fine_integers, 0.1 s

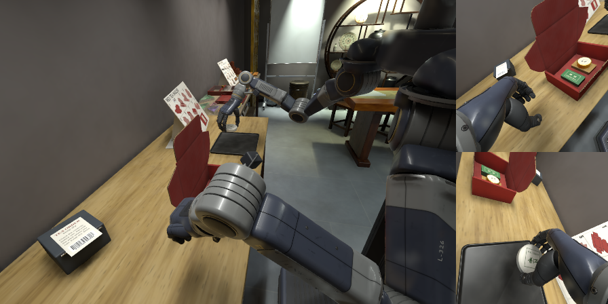R 550 -346 916, 0 -1 -100, 62 78 0, 65, tips 15 7 124, 21 86 125, 4 87 125, -13 82 122, -27 83 109. L 462 305 953, -8 -24 -97, -94 33 0, 38, tips 15 -20 124, 21 -73 125, 4 -74 126, -13 -74 122, -27 -76 109. Base. Camera 334 584 1317, 21 -84 -49, -97 -22 -4
54989,-34645,91601,10373,29581,-97,6525,1513,662,12440,2148,8633,12520,354,8742,12546,-1272,8175,12187,-2730,8294,10941,46218,30458,95266,16872,-23888,2216,3815,1520,-2038,12405,2058,-7332,12532,409,-7374,12553,-1279,-7427,12180,-2711,-7569,10930,0,0,0

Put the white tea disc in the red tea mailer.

53539,-27728,91939,8835,30169,-142,5067,1598,2204,12410,2107,7709,12507,373,8185,12512,-1261,8038,12181,-2740,8296,10940,46220,30505,95256,16870,-23882,2226,3810,1535,-2032,12402,2055,-7352,12534,413,-7366,12478,-1280,-7345,12178,-2718,-7558,10932,0,0,-1
